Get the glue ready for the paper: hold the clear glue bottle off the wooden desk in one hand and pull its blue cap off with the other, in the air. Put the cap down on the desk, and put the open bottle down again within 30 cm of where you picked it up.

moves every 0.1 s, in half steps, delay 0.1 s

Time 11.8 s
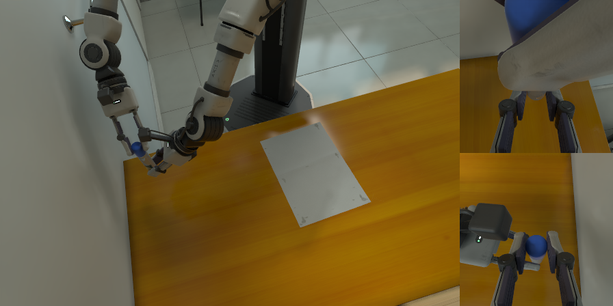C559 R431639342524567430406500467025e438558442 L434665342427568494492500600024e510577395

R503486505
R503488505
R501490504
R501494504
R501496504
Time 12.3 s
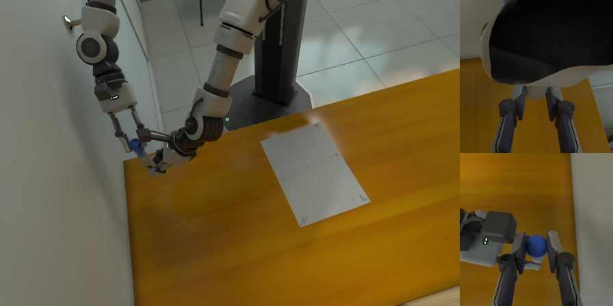C559 R432636342525567430406500467025e439555443 L433665342427568494492500600024e510577395

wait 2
L503496505
hold
R503498505
hold
R502498507
R502498507
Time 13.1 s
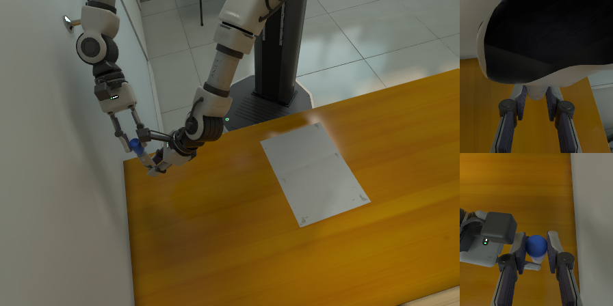C559 R432636342525567430406500467025e439555443 L434665342427568494492500600024e510577395

hold
hold
R500476506
R498454514
R490448547
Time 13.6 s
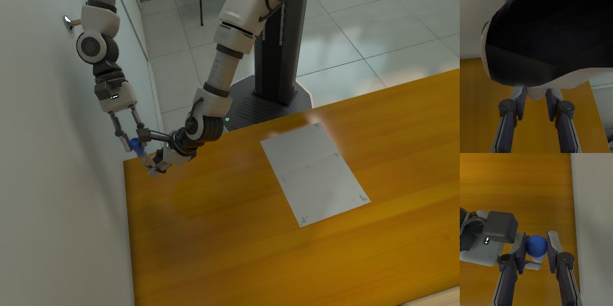C559 R432635342525567430406500467025e439554443 L433665342427568494492500600024e510577395

R485466581
R481510592
R482556582
R487594552
R494612527
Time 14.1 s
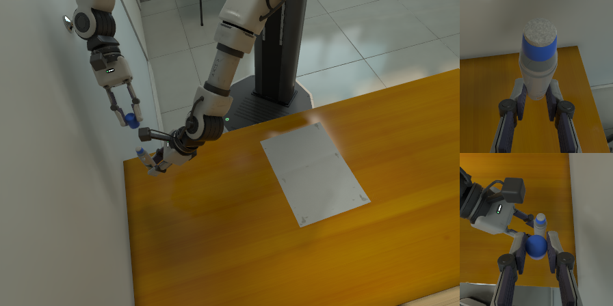C559 R428633358524567430406499467025e438541448 L434665342427568494492500600024e510577395

R499620512500498500500
R500616506
R503616505
R503614505
R501608504
